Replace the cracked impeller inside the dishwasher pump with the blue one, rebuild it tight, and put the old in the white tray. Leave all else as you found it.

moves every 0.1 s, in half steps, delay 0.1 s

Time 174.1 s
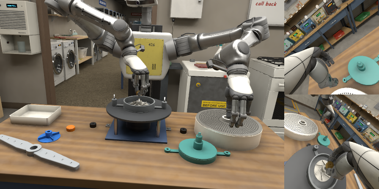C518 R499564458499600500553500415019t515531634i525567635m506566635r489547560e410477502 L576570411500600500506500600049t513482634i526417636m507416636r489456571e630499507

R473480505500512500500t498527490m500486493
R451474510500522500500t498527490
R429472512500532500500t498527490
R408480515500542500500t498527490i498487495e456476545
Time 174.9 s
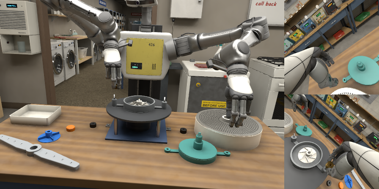C518 R469560463500600499506499400018t515532634i526566635m506566635r489547560e394471517 L576570411500600500506500600049t513482634i526417636m507416636r489456571e630499507

R404550515501546503500t497527490
R411562515501542503500t497527490
R416570513501540503500t497527490
R425580513502536501500t497527490
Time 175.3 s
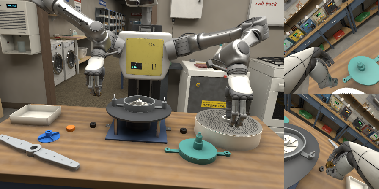C518 R452570465500600500480500402018t515532634i526566635m506566635r489547560e388474519 L576570411500600500506500600049t513482634i526417636m507416636r489456571e630499507

R437586512500530500500t497527490i498488496
R455586509499520502500t497527490e502544468
R472580507499512502500t497527490e512542461
R489570504t497527490i497488496
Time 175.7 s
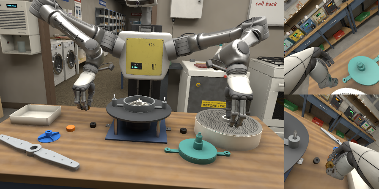C518 R441589467500600500461500408018t515532634i527566635m506566635r489547560e386485514 L576570411500600500506500600049t513482634i526417636m507416636r489456571e630499507

R496560503t497527490
R498548504t497527490
R498536504t496527490
R501524503t496527490
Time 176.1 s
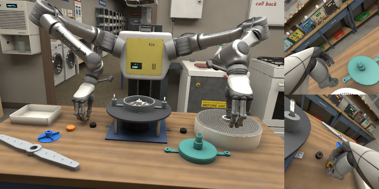C518 R440600467500600500461500408018t515532634i526567635m506566635r489547560e387492509 L576570411500600500506500600049t513482634i526417636m507416636r489456571e630499507

R501514503500502500500t496527490
Rt496527490
R499502502t496527490
Rt496527490
Rt496527490
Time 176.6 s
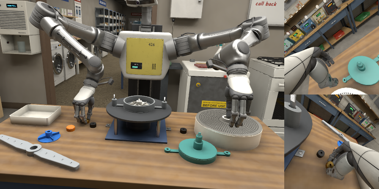C518 R440602467500600500460500408018t515531634i526566635m506566635r489547560e388494508 L576570411500600500506500600049t513482634i526417636m507416636r489456571e630499507

Rt496521493i498491497m500490495
Rt499507498i499497499m500496498
Rt500499500i500501500m500501500
hold
Ri500501500m500501500
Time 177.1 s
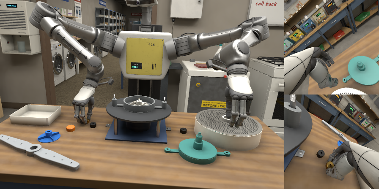C518 R440602467500600500460500408021t515529634i526567635m506567635r489547560e388494508 L576570411500600500506500600049t513482634i526417636m507416636r489456571e630499507

Rt500499500i500502500m500501500
Rt500498500i500504500m500503500
Rt499494500i500510500m500508500r500499503
Rt498489500i500514500m500512500r500497507
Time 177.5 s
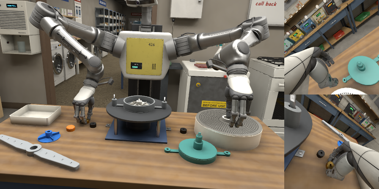C518 R440602467500600500460500408024t515529634i526569635m506570635r489547560e388494508 L576570411500600500506500600049t513482634i526417636m507416636r489456571e630499507

Rt498485500i499518500m500512500r500497507
Rt498486500i499515500r500498507
Rt498490500i499511500m501505501
Rt500501500i500506500m501504501r500500503
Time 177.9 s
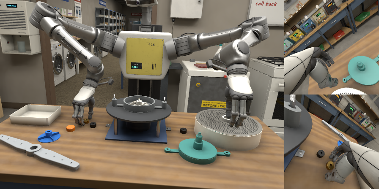C518 R440602467500600500460500408054t513514634i525587635m506582635r489544569e388494508 L576570411500600500506500600049t513482634i526417636m507416636r489456571e630499507

R499498502t501506500i500502500
R499496502i501499500
R499488502t501509499i500496500m500497499
R501474503t501518497i500490500m499489498r500500497
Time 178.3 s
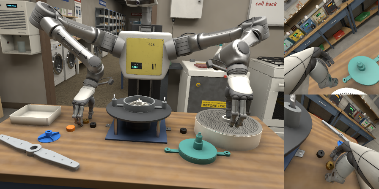C518 R440602467500600500460500408054t513517634i525590635m507584635r489544571e388494508 L576570411500600500506500600049t513482634i526417636m507416636r489456571e630499507

R505452503500498500500t502527494i499485499m499484496
R513430500500496500500t499495501i501500501m500503501r500500501e502454523
R535416497500494500500i501502501e516446517
R558410495500490500500i501504501e532446507
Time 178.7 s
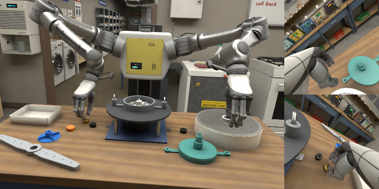C518 R442591466500600500462500408031t516531632i525581635m506576634r489544570e388485512 L576570411500600500506500600049t513482634i526417636m507416636r489456571e630499507

R575414492500488500500
R585420490500486500500
R589426490500484500500
R590428488500484500500
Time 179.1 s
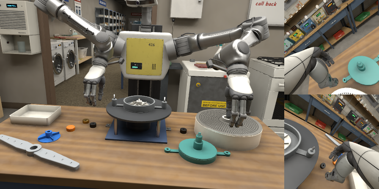C518 R458574464499600500470500405047t513519634i526583636m507583635r489544571e397475511 L576570411500600500506500600049t513482634i526417636m507416636r489456571e630499507

R595434488501484498500
R599442488501482498500e566474479
R604462488501482498500e574482471
R605482489500482500500
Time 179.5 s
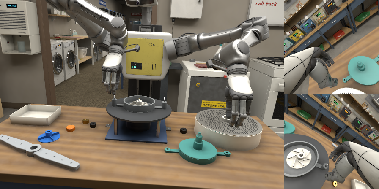C518 R478561461499600500482500402047t513519634i526583636m507583635r489544571e411469507 L576570411500600500506500600049t513482634i526417636m507416636r489456571e630499507

R592510489498484499500
R573528491499486497500
R546532496499490497500
R525524499
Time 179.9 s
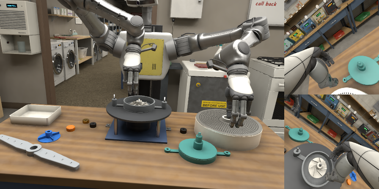C518 R495563459499600500491500400047t513519634i526583636m507583635r489544571e422471501 L577570411500600500506500600049t513482634i526417636m507416636r489456571e630499507

R511510501
R504504502
hold
hold
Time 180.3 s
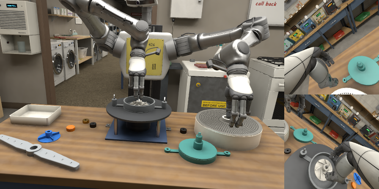C518 R499566458499600500494500400047t513519634i526583636m507583635r489544571e426473498 L576570411500600500506500600049t513482634i526417636m507416636r489456571e630499507

hold
R499508502t500502500i500498500m500498500
R502518501t501506500i500494500m500495500
R502524501500498500500
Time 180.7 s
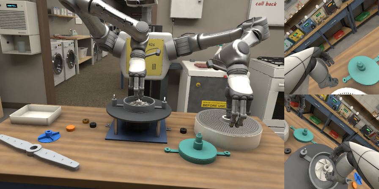C518 R499568458500600500493500400043t514521634i526580636m507581635r489544571e426474497 L576570411500600500506500600049t513482634i526417636m507416636r489456571e630499507

R500526500i500494500m500495500
R499522502t501503500i500494500m500495500
R498516504t500503500i500494500m500495500
R496508503t501503500i500494500m500495500
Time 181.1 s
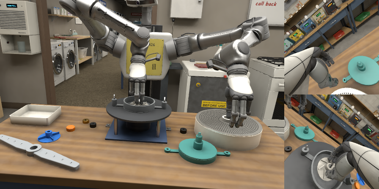C518 R500573458500600500494500400031t515526634i526572636m507574635r489544571e427477495 L576570411500600500506500600049t513482634i526417636m507416636r489456571e630499507

R496504503t501503500i500494500m500495500
Rt501504500i500494500m500495500
Ri500494500m500495500
Rt501504501i500494500m500499500
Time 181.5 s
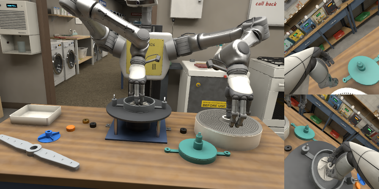C518 R499574458500600500494500400021t515530634i526566636m507568635r489544571e427477495 L576570411500600500506500600049t513482634i526417636m507416636r489456571e630499507

Rt500499500
Rt500505499i499496499m500498499r500500499
Rt501511497i498494497m500494498r500500497
R498490504t501514496i498493497m500493497
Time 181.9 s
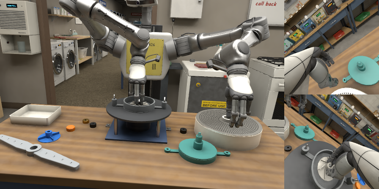C518 R499574458500600500494500400018t515531634i526564636m507566635r489544570e427477495 L576570411500600500506500600049t513482634i526417636m507416636r489456571e630499507

R498476504t500508498i499496498m500498499r500500497e500486509
R499452502t500508498i499495498m500497499r500500497
R496434500t500509498r500500497
R482428496500504500500t500509498r500500497
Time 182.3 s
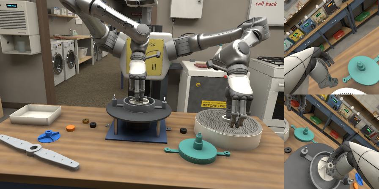C518 R499565458500600500494500400017t516532634i526564635m507566635r489544566e426472499 L576570411500600500506500600049t513482634i526417636m507416636r489456571e630499507

R466436488500508500500t500509497r500501497
R441458476500510500500t500509497r500501497
R419480465500514500500t500509497r500501497
R403496457500518500500t500509498e438512517
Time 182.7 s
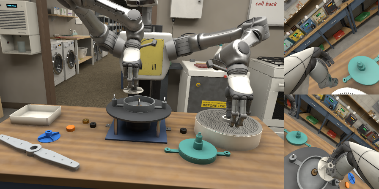C518 R488556453499600500487500401017t516532633i526564635m507566635r489545562e416470504 L576570411500600500506500600049t513482634i526417636m507416636r489456571e630499507

R396506454500520500500t500509498r500501498e441516516
R397522457500520500500t500509498e448524510
R402538459500518500500t500510497i499494498m500495498r500501499e454532504
R409556463500518500500t500509497m500496498
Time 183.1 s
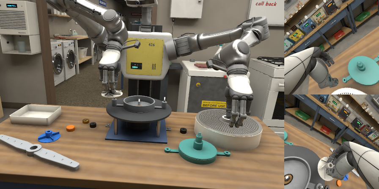C518 R468560444500600501474501404017t516532634i526564635m507566635r489546560e404474507 L576570411500600500506500600049t513482634i526417636m507416636r489456571e631499507

R414568463499516502500t500509498
R421578466499514502500t500509498
R430584470497512501500t500511497m499495498
R444586477498510499500t500513496i499493498
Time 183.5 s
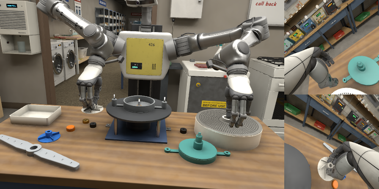C518 R451576436500600501464500407017t516532634i526564635m507566634r489546560e398484505 L576570411500600500506500600049t513482634i526417636m507416636r489456571e631499507

R459586484498508499500t500514496
R477578493t500514497i498492498m500494498e510542474
R491568500499502502500t500513497e515536474
R499552502t500513496e513534477
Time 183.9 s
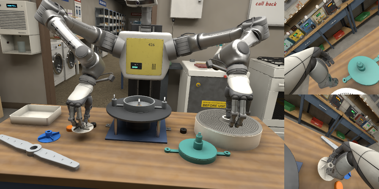C518 R446591434500600501461500408016t516533634i526564636m506566635r489546560e397491502 L576570411500600500506500600049t513482634i526417636m507416636r489456571e631499507

R501540503t500514496m500493498e511532481
R499526502t500514496e508520488
R499516502t500514496
Rt500514496
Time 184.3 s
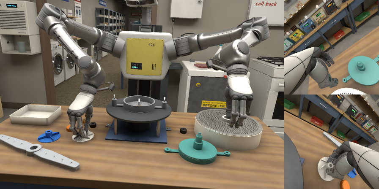C518 R446599434499600500460500408016t516533634i526563636m507566635r489546560e399496498 L576570411500600500506500600049t513482634i526417636m507416636r489456571e631499507

R501502503t500514496i499492497
Rt500514496
Rt500514496m500494497
Rt500511497i499494498m500495498 Lt500498500i500502500m499502500
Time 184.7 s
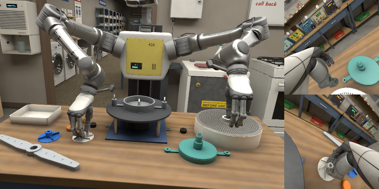C518 R446600434499600500460500408016t516532634i526563635m507565635r489546560e399496498 L576570411500600500506500600049t513482634i526417636m507416636r489456571e630499507

R498500504t500504499i499498499m500498499 L499496502t500494499i500503499m499504499r500500499
Rt500499500i500501500m500501500 L498492504t500499500i500502500m500502500r500501500
R499498502 L494484508r500501500
R499494502i500501500m500501500 L483480516m500499500r500500501
R499486502t500499500i500501500m500501500 L467476531
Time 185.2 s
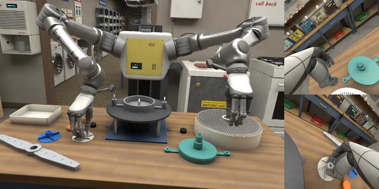C518 R446600434499600500460500408019t515530634i526564636m507567635r489546560e399496498 L576568412500600500506500600045t514480634i526419636m507419636r489457571e631498508

R500476504t500497500i500503500m500503500 L449472546
R502454505t499493500i500509500m500508500r500499503 L433470561
R506434510500498500500t498490500i499514500m500511500r500498506 L421472571e487478496
R515418519500494500500t498490500i499514500m500512500r500497507 L417474575e480476490
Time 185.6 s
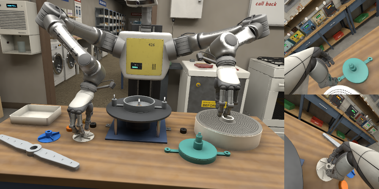C518 R446595434499600500460500408025t515527634i526568636m507570635r489546561e399494500 L567564419500600500506500600045t514480634i526419636m507418635r489457572e631496509

R526410528500490500500t499494500r500498507 L414476576e477476487
R534406536500486500500t500498500 L414480576
R540410542500484500500t500501500r500500503 L414486576
R542414542501484498500 L416494577
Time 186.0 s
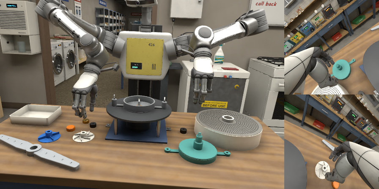C518 R452575440499600500468499405047t513519634i525582636m507582635r489543570e396481508 L547559437500600499506501600045t514480634i526419636m507418635r489457572e625490506

R543420543503484499500e502456528 L417498575
R543436545502484501500r500500501 L425504568
R544456546500484500500 L436510558
R544478546501484498500 L452526544e462504468
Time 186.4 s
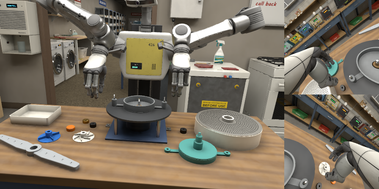C518 R461560449499600500479499402046t513520634i525582636m507582635r489543571e397473513 L531559451500600499506501600045t514480634i526419636m507418635r489457572e617489499

R543492543501484498500 L467538531e469512472
R539504539500484500500 L482534518
R533512532500486500500 L494522508
R525526526502490501500 L499510502
